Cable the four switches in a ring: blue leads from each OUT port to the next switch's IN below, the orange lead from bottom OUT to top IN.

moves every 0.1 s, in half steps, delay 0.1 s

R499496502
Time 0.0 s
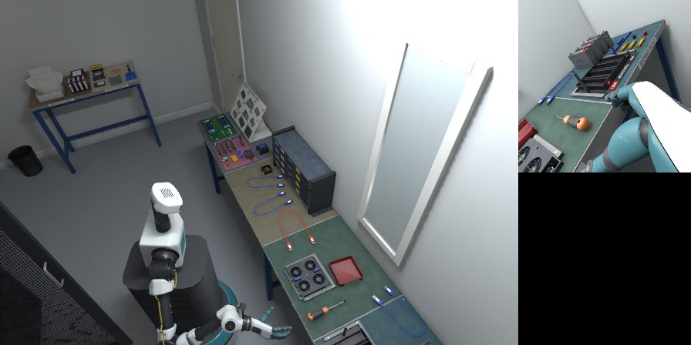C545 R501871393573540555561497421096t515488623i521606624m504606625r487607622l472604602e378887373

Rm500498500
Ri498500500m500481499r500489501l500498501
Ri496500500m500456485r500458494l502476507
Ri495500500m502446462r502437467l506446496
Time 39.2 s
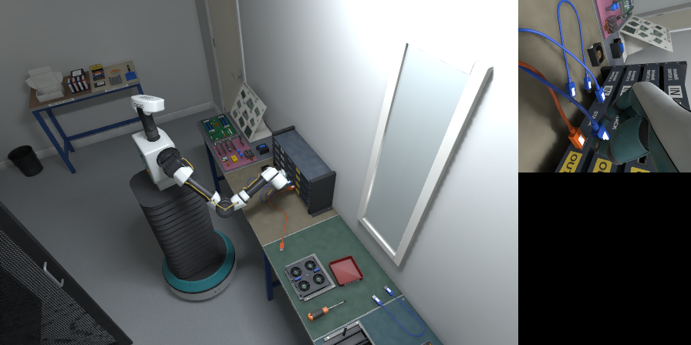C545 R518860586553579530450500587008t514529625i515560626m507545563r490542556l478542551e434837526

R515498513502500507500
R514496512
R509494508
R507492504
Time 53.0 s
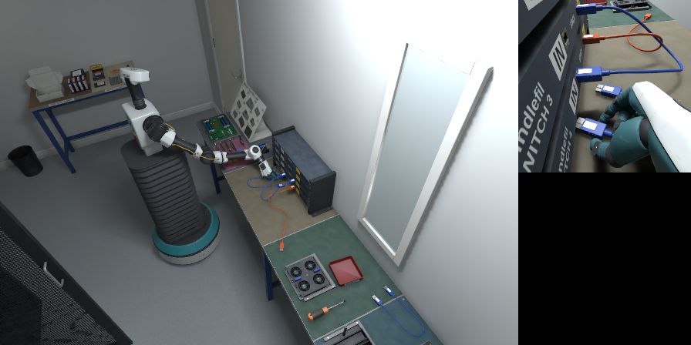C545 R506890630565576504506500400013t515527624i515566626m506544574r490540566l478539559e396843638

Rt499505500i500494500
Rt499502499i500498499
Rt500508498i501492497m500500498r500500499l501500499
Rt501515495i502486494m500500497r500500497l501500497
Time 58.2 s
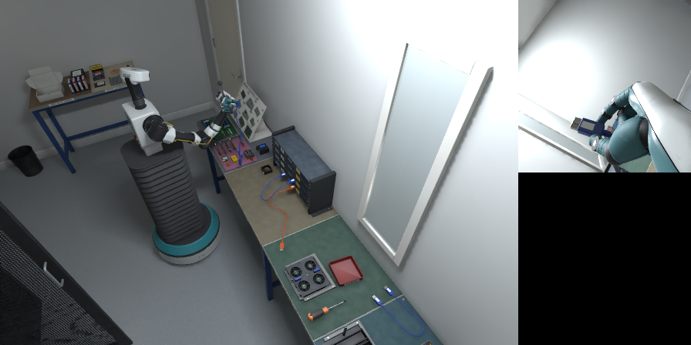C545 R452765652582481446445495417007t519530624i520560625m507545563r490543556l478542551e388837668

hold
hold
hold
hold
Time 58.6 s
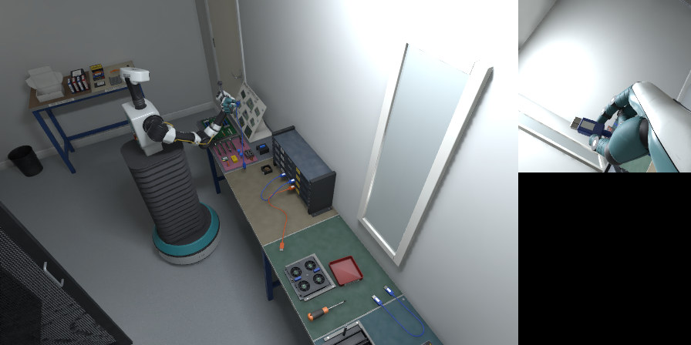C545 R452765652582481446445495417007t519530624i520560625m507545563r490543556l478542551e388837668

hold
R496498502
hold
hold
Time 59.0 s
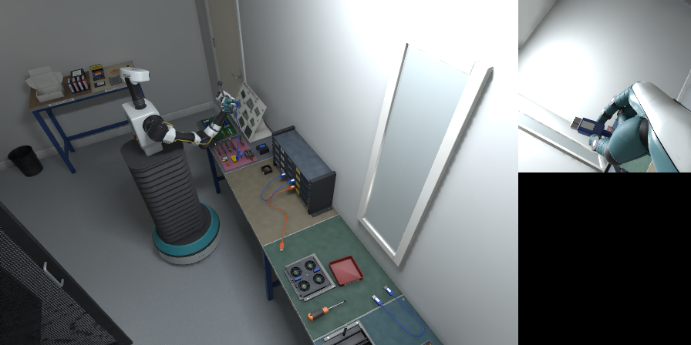C545 R452765652582481446445495417007t519530624i520560625m507545563r490543556l478542551e388837668

hold
hold
hold
hold
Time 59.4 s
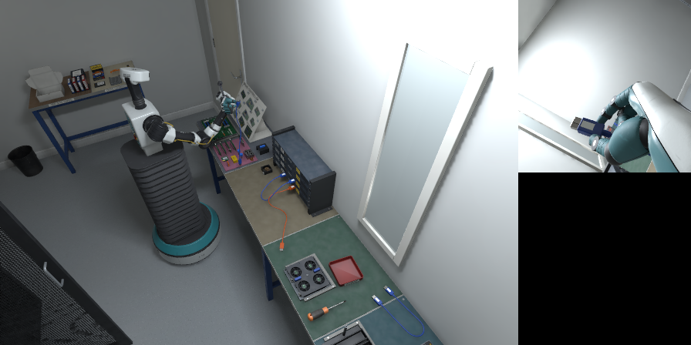C545 R452765652582481446445495417007t519530624i520560625m507545563r490543556l478542551e388837668

hold
hold
hold
hold
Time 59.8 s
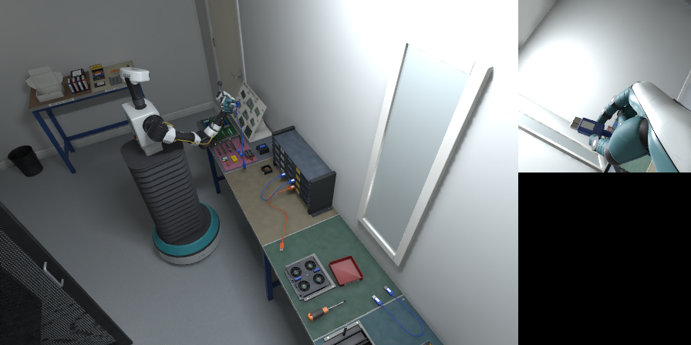C545 R452765652582481446445495417007t519530624i520560625m507545563r490543556l478542551e388837668

hold
hold
hold
hold
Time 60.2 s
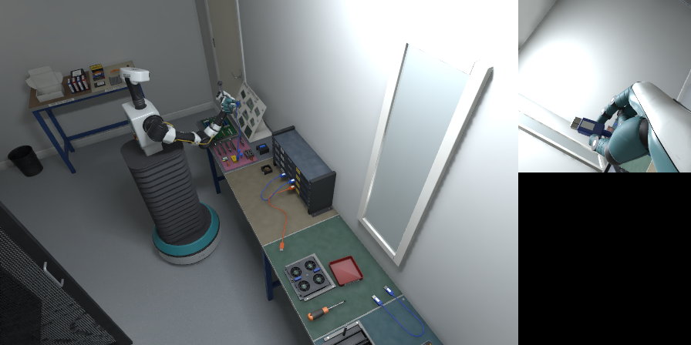C545 R452765652582481446445495417007t519530624i520560625m507545563r490543556l478542551e388837668

hold
hold
Rt504522492
hold
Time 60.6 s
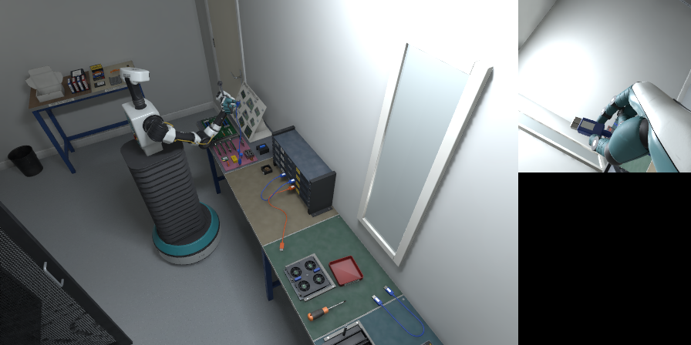C545 R452765652582481446445495417007t519530624i520560625m507545563r490543556l478542551e388837668

hold
hold
hold
hold
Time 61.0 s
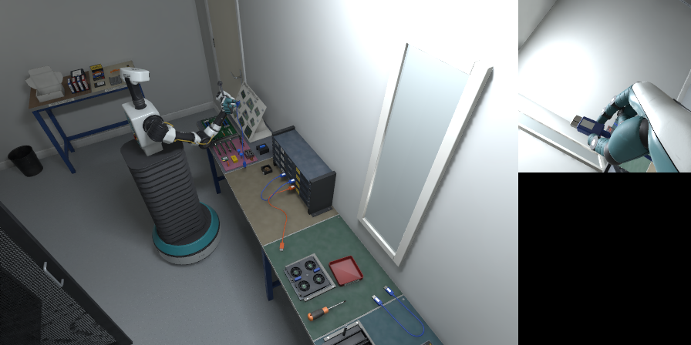C545 R452765652582481446445495417007t521530624i519560625m507545563r490543556l478542551e388837668

hold
hold
hold
hold
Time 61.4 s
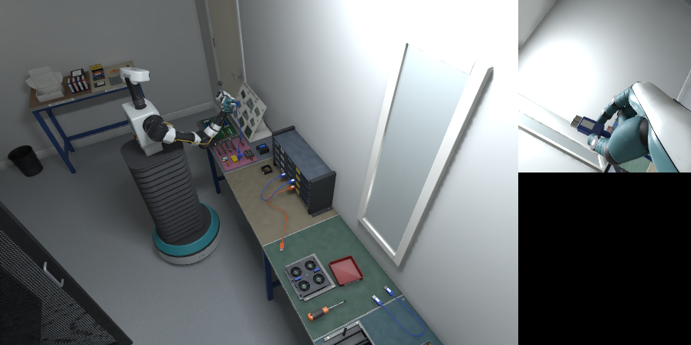C545 R452765652582481446445495417007t521530624i519560625m507545563r490543556l478542551e388837668

Rt501523492
hold
hold
hold
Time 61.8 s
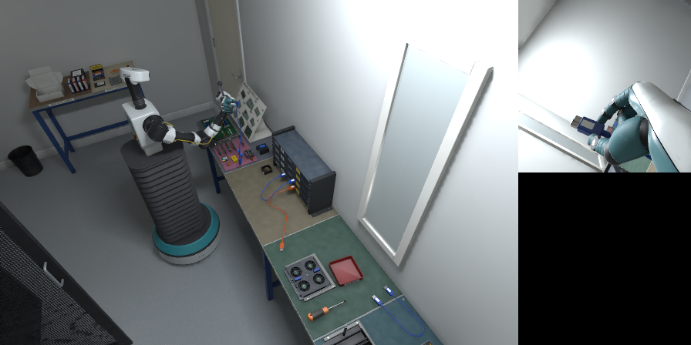C545 R452765652582481446445495417007t521530624i519560625m507545563r490543556l478542551e388837668

hold
hold
hold
hold
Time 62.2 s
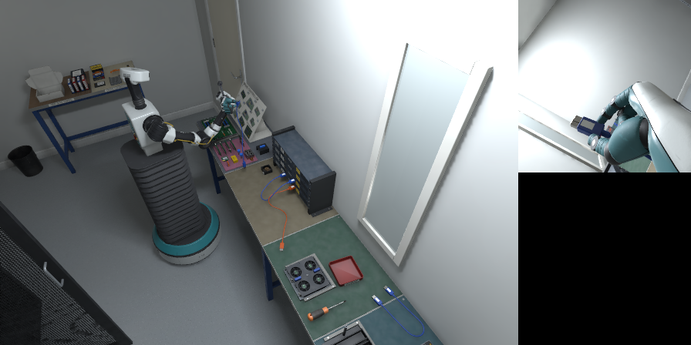C545 R452765652582481446445495417007t521530624i519560625m507545563r490543556l478542551e388837668

hold
hold
hold
hold
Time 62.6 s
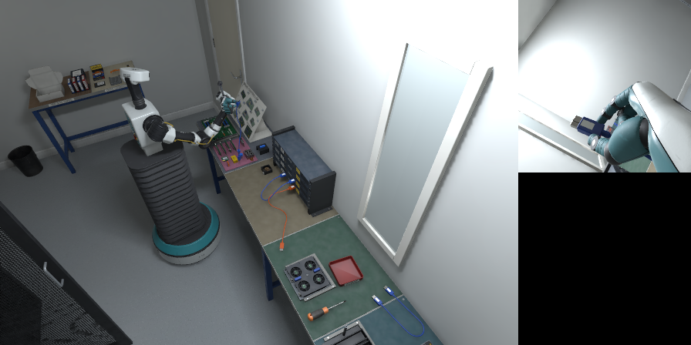C545 R452765652582481446445495417007t521530624i519560625m507545563r490543556l478542551e388837668

hold
hold
hold
Rt500522492
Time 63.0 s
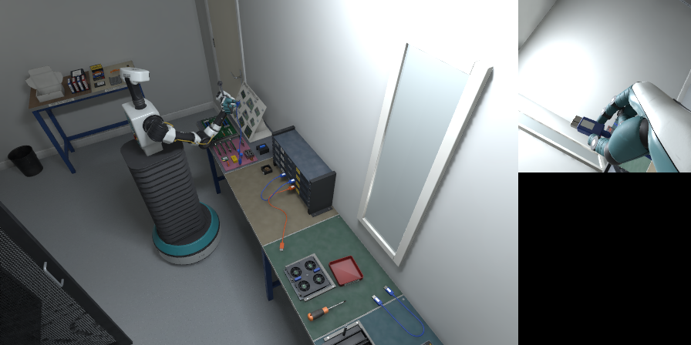C545 R452765652582481446445495417007t521530624i519560625m507545563r490543556l478542551e388837668

hold
hold
hold
hold
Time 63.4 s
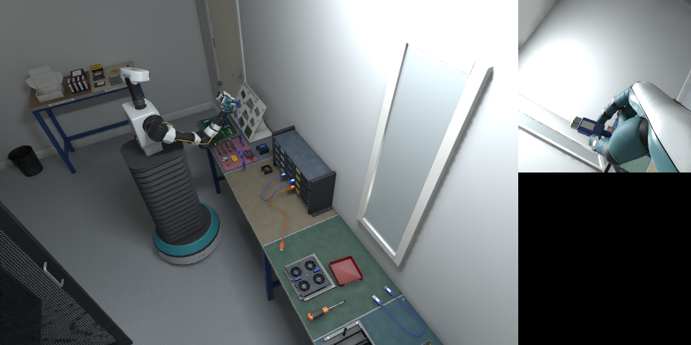C545 R452765652582481446445495417007t519530624i519560625m507545563r490543556l478542551e388837668

hold
hold
hold
hold
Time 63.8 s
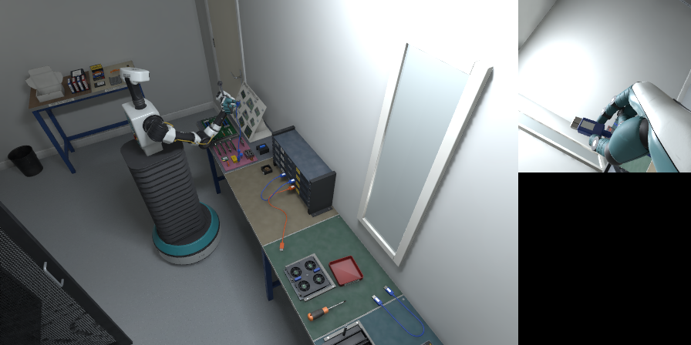C545 R452765652582481446445495417007t519530624i519560625m507545563r490543556l478542551e388837668

hold
hold
hold
hold
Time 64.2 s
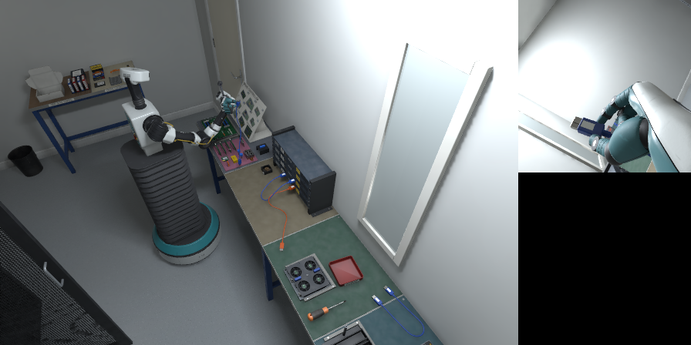C545 R452765652582481446445495417007t519530624i519560625m507545563r490543556l478542551e388837668

hold
Rt503522492i500477490
hold
Ri498476489
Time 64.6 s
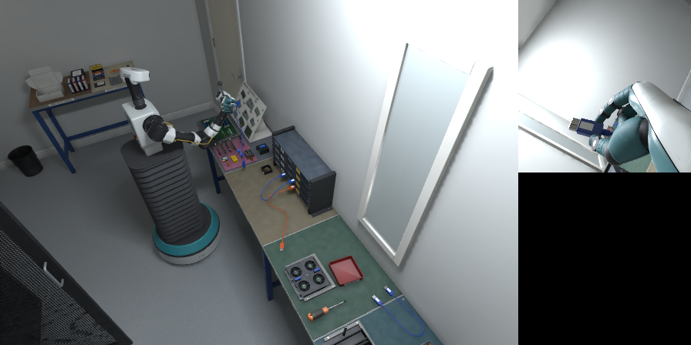C545 R452765652582481446445495417007t518530624i526559625m507545563r490543556l478542551e388837668

Rt505523492i492476488
Rt508522492
Ri503479491
hold
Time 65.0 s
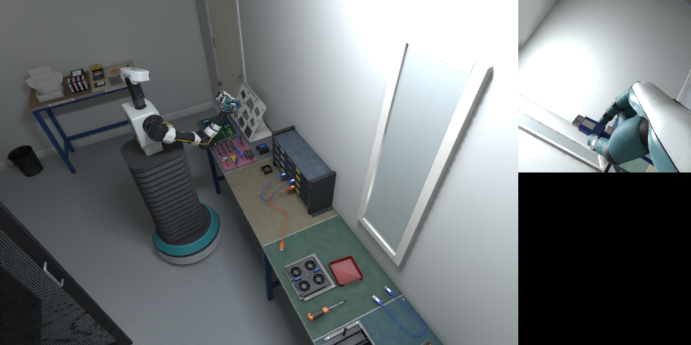C545 R452765652582481446445495417007t522530624i517559625m507545563r490543556l478542551e388837668

Rt499523492i501479491
Ri499477490
hold
Ri504480492
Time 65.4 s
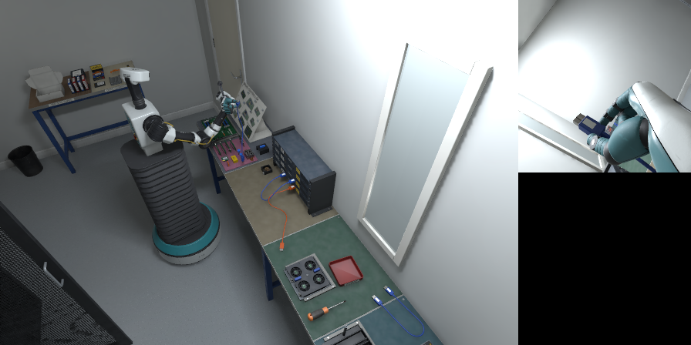C545 R452765652582481446445495417007t522530624i516559625m507545563r490543556l478542551e388837668

hold
hold
Rt498522492i502479490
hold
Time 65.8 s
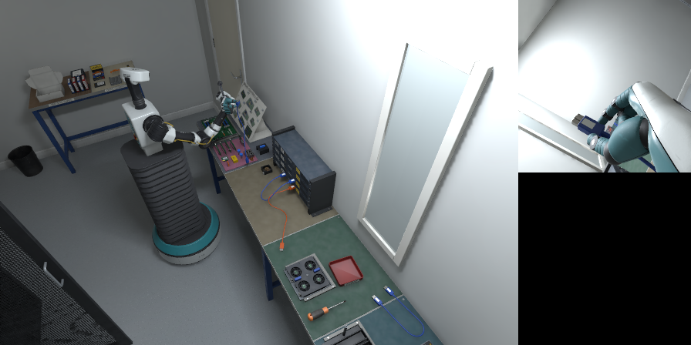C545 R452765652582481446445495417007t522530624i517560625m507545563r490543556l478542551e388837668

hold
hold
hold
hold
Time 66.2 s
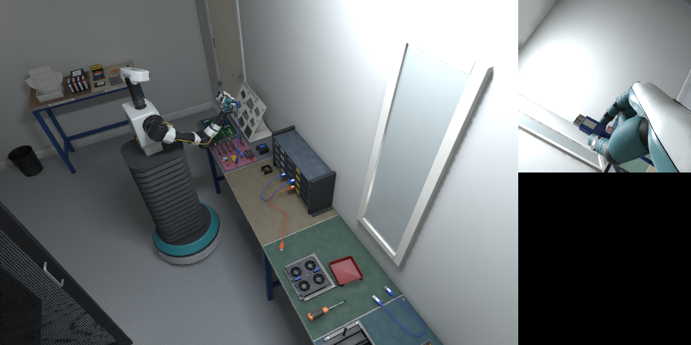C545 R452765652582481446445495417007t520530624i515560624m507545563r490543556l478542551e388837668

Rt498522492
hold
hold
hold
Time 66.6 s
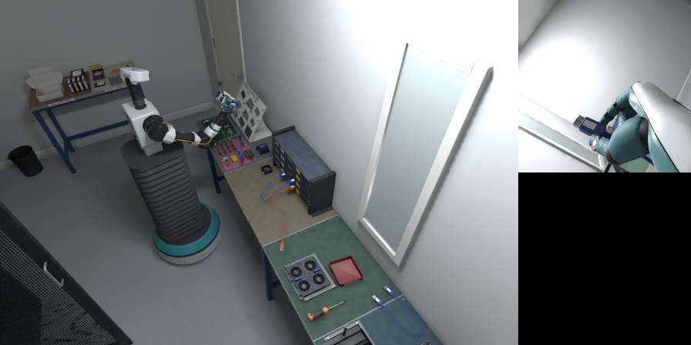C545 R452765652582481446445495417007t518531624i516560625m507545563r490543556l478542551e388837668

hold
hold
hold
hold
